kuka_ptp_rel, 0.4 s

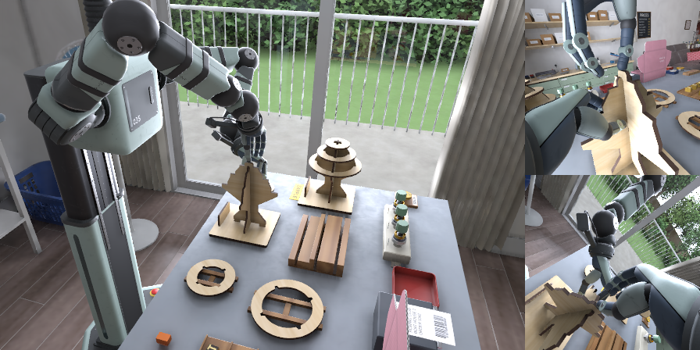R joints 136 9 36 109 -4 -23 -68, 416 36 229, 0 0 -100, 1 100 0, 20, tips 13 23 104, 18 56 105, 4 56 106, -10 56 102. L joints 90 50 43 132 -27 36 -60, 418 37 138, 10 -71 -70, -97 8 -22, 2, tips 15 -31 104, 19 -47 107, 3 -45 105, -10 -42 102. Torso joints 825. Base. Camera 683 -836 710, -22 83 -51, 96 27 1

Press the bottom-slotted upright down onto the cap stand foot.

R: PTP_REL {A1 0.48, A2 0.13, A3 0.12, A4 0.30, A5 0.05, A6 -0.08, A7 0.19}
R: GRIP(16.8)
R: SET_thumb({thumb_x -1.1, thumb_y 0.6, thumb_z 0.2})
L: PTP_REL {A1 -0.01, A2 0.45, A3 -0.16, A4 0.50, A5 -0.29, A6 0.01, A7 -0.61}
L: GRIP(7.2)
L: SET_thumb({thumb_x -0.4, thumb_y 3.2, thumb_z 0.4})
L: SET_index({index_x 1.0, index_y -4.2, index_z 0.1})
L: SET_middle({middle_x 0.0, middle_y -3.2, middle_z 0.2})
L: SET_ring({ring_x -0.1, ring_y -3.1, ring_z 0.1})
